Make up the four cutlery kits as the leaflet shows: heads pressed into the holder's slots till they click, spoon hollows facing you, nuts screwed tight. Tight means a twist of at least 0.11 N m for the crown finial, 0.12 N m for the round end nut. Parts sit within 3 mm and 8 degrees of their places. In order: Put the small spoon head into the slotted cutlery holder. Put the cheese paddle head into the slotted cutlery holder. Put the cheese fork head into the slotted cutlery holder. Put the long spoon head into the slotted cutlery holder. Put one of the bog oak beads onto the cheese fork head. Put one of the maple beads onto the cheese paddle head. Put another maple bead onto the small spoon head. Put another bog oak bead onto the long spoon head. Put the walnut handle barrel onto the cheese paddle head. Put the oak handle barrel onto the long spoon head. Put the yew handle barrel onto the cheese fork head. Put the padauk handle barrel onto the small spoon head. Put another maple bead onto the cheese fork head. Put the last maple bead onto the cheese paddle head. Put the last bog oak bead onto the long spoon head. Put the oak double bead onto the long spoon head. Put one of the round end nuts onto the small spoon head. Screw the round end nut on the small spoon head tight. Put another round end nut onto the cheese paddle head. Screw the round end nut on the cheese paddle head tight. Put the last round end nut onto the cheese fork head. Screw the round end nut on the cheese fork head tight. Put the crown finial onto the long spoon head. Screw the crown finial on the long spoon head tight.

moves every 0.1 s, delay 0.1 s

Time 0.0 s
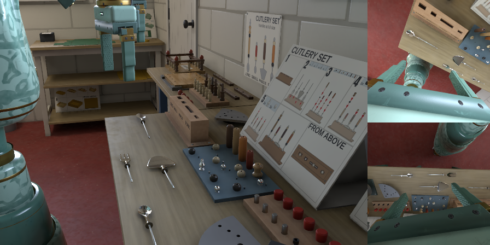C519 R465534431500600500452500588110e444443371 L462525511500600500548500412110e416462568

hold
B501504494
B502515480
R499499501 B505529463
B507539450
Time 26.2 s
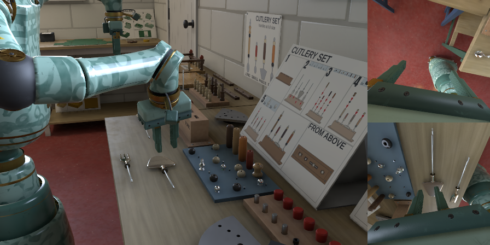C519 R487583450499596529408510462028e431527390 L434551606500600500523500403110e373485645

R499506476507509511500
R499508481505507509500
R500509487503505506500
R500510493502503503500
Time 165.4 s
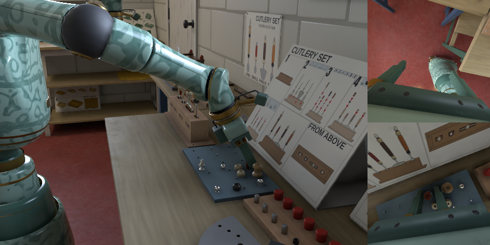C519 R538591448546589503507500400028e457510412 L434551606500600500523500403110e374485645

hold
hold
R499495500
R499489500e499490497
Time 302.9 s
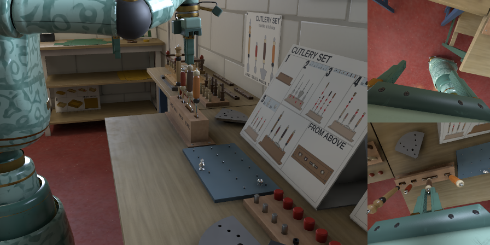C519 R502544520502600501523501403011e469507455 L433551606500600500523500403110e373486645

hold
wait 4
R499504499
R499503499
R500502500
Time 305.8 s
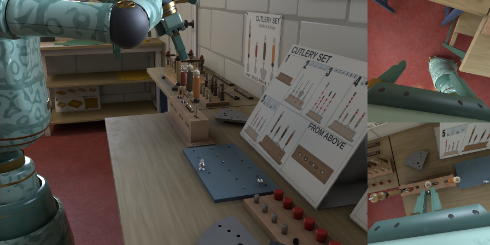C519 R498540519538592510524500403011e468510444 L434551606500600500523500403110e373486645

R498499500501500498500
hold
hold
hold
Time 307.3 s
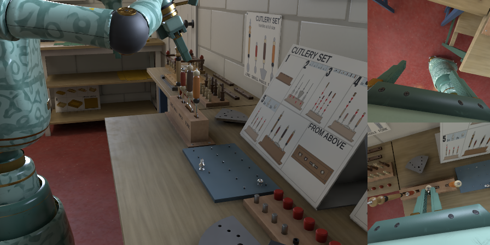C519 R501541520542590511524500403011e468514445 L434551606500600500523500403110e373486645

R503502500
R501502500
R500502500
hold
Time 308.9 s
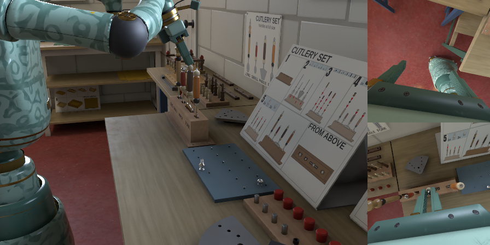C519 R502544520542590511524501403011e468516445 L434551606500600500523500403110e373486645

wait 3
R500501499
R501501499
R501502500500500502500
R500502500499500505500
R500502500497500510500
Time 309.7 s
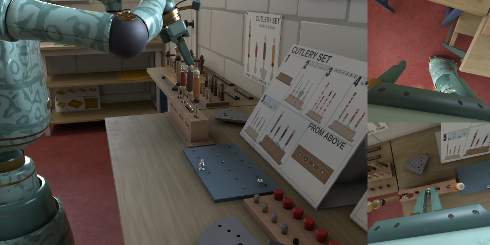C519 R502544520540591511524501403011e468516445 L433551606500600500523500403110e373486645

R500502500496500515500
R500502500496500518500
R500502500496499518500
R500502500497500517500
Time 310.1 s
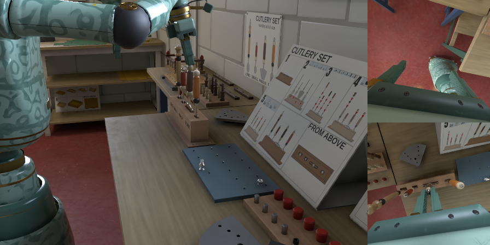C519 R502545520518598505524500403011e469511450 L434551606500600500523500403110e373486645

R499502500497500515500
R499502500498500509500
hold
hold
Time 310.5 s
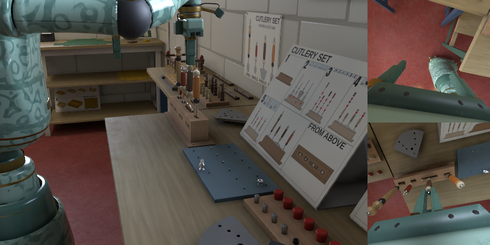C519 R502545520501600501524501403011e469507457 L434551606500600500523500403110e373486645

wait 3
R500501499
R500500500
R500499500
R500498500
R500497499
R499496499
R499495500
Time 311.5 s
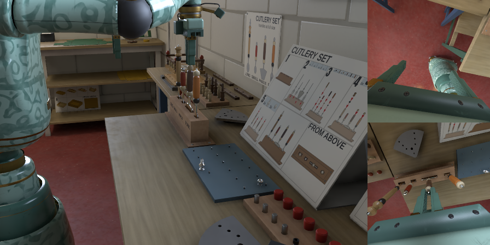C519 R502545520501600501524501403011e469507457 L434551606500600500523500403110e373486645

R499499500
hold
hold
hold
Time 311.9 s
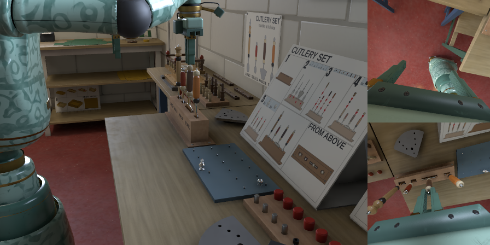C519 R502545520501600501524501403011e469507457 L433551606500600500523500403110e373486645

hold
hold
hold
R500500500500513500500
R499500500500535500500
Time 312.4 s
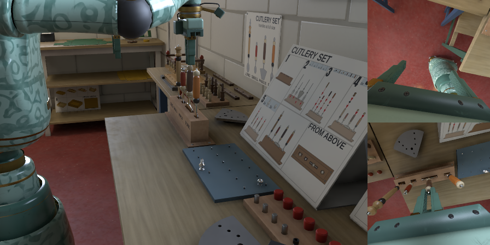C519 R502545520501600501521501402011e469507456 L434551606500600500523500403110e373486645

R499500500500548501500
R499501500501550501500
R499501500501551500500
R499501500500551500500
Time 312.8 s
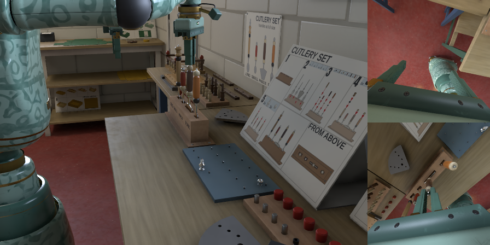C519 R502545520501600501452501412011e469502455 L434551606500600500523500403110e373486645

R499501500500551501500
R499501500501551501500
R500501500501551501500
R500501500500551501500
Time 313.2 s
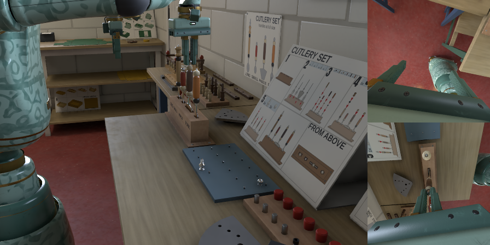C519 R502545520501600501404501472011e469496454 L434551606500600500523500403110e373486645

R499501500500551501500
R499501500500551501500
R499500500501551501500
R499501500501551501500
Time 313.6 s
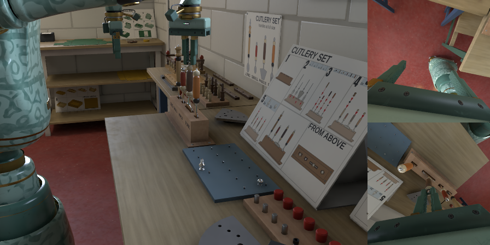C519 R502545520501600500413501548011e468490455 L434551606500600500523500403110e373486645

R499500500500551501500
R499500500500551501500
R499500500500551501500
R498501500500551500500
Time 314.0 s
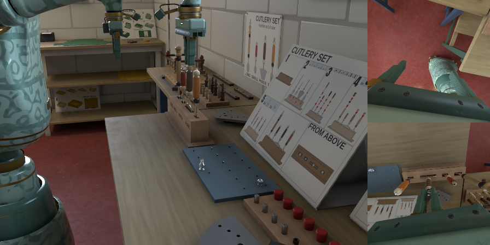C519 R502545520501600500473500596011e467484455 L434551606500600500523500403110e373486645

R499500500501551500500
R499500500501551501500
R499501500500551501500
R499501500500550500500
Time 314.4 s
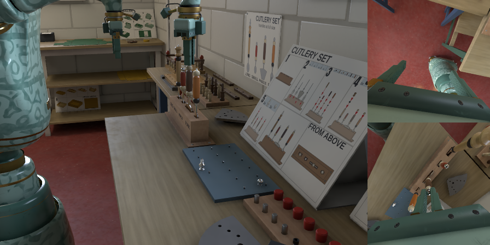C519 R502545520501600501549499587011e465478457 L434551606500600500523500403110e373486645

R499500499500537500500
R499500499500516500500
hold
hold
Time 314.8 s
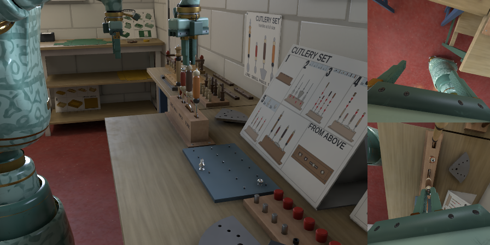C519 R502545520501600500581499558011e464474458 L434551606500600500523500403110e373486645

R499500500500497500512
R499500500500491500500e504509497
R500500500500473500500
R501499499500456500500
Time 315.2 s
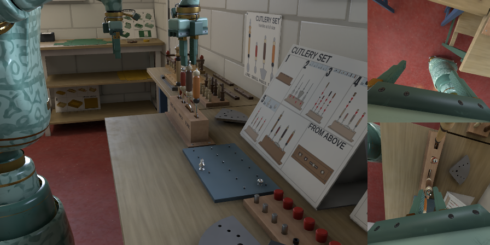C519 R501545520501600500574499568023e465475458 L434551606500600500523500403110e373486645

R500499499500448500500
R499499500500447500500
R499499500500447499500
R500500500500446499500
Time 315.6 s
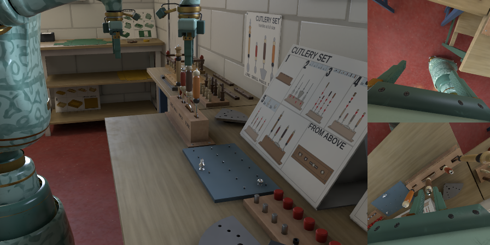C519 R502545520501600501504499600023e467483455 L434551606500600500523500403110e373486645

R500500499500446500500
R500499499500447500500
R500499500500447499500
R499500500500446499500
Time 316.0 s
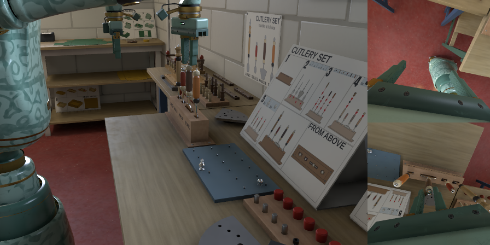C519 R502545520500600501429499571023e468489454 L434551606500600500523500403110e373486645

R499500500499447499500
R499499500499447499500
R500499500500447499500
R500499500500447500500
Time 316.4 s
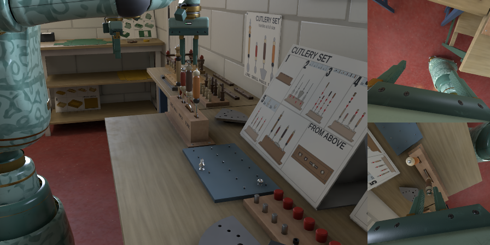C519 R502544520501600501400501496023e469496454 L434551606500600500523500403110e373486645

R500500499499447500500
R499500500500446499500
R499499500500446499500e500509502
R500499500500447499500
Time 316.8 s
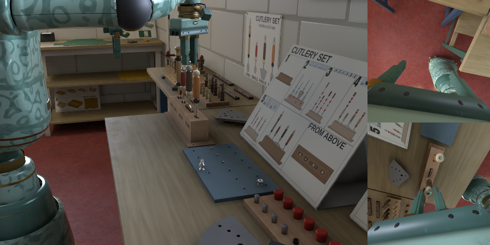C519 R502544520500600501435501424023e469502455 L434551606500600500523500403110e373486645

R500499500500447499500
R500500500500447499500
R499499500500447499500
R499499500499447500500
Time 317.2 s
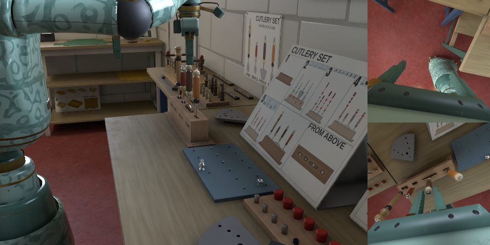C519 R502544520501600501511501401023e469507456 L434551606500600500523500403110e373486645

R500499500499447500500
R500499500500446499500e499507503
R499500500500446499500e500503500
R499499499500447499500e500501500
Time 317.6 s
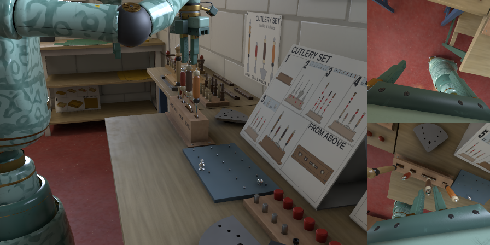C519 R502544520501600501581500441023e468511458 L434551606500600500523500403110e373486645

R499499500500447500500
R500499500499451500500
R500500500499469500500
hold
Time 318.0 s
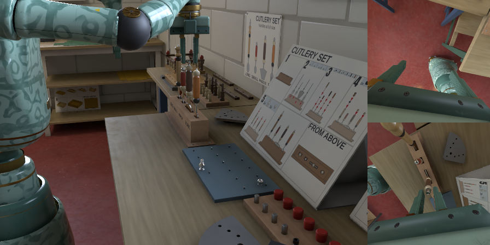C519 R502544520501600500599499511023e468514460 L434551606500600500523500403110e373486645

hold
hold
R499500499500512500477
R499500499501532500500
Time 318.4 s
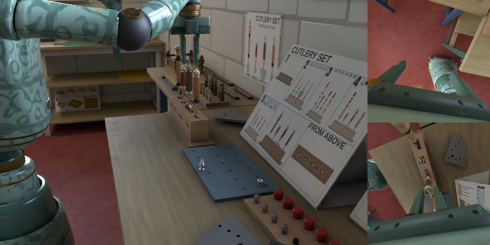C519 R502544520500600500599500513023e468514460 L434551606500600500523500403110e373486645

R500499500501546500500
R500499500500550500500
R499499500500550500500
R499500500501551500500
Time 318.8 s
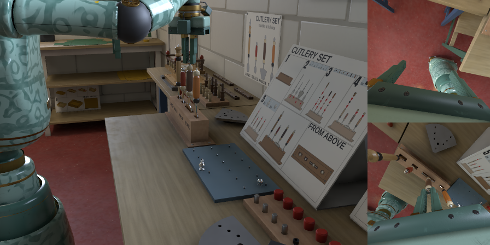C519 R502544520501600500585499447011e469509457 L434551606500600500523500403110e373486645

R500500499501550501500
R500501499501550501500
R499501500500551500500
R499501500500550501500
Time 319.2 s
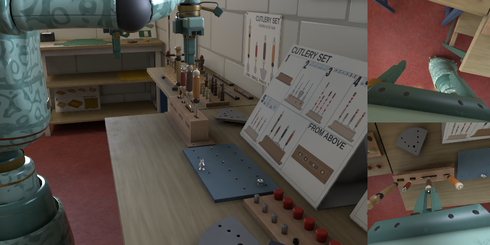C519 R502544520501600501523500403011e469503455 L434551606500600500523500403110e373486645

R500501500501550501500
R500500500501551500500
R499501500500550500500
R499501500500550501500
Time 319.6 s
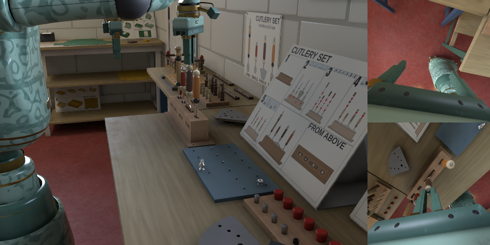C519 R502544520501600501448501415011e469497454 L434551606500600500523500403110e373486645

R499500500501550501500
R500500500500550501500
R500501500500550501500
R499501500500551500500
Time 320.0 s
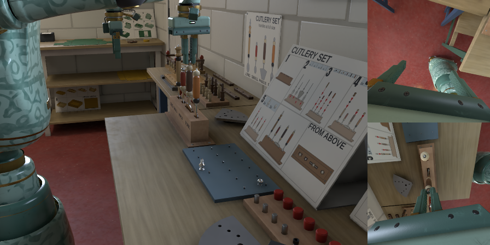C519 R502544520500600500403501475011e469491454 L434551606500600500523500403110e373486645

R499500500500550500500
R499501500500550501500
R499501500501550501500
R499500500501550501500
